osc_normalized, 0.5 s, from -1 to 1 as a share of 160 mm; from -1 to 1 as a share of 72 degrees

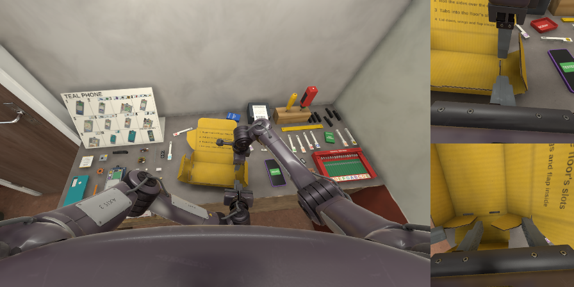R 498 -104 869, 1 0 -100, 100 -8 1, 67. L 388 -97 870, 82 -7 -57, -9 -100 0, 0. Base. Head 0 57. Camera 122 -1 1613, 54 0 -84, 0 -100 0

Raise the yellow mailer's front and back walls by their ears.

[-0.137, 0.013, 0.031, 0.000, 0.000, 0.000, -0.22, 0.005, 0.002, -0.003, -0.002, -0.002, 0.000, 1.00, 0.000, 0.000, 0.000, 0.000, 0.000]
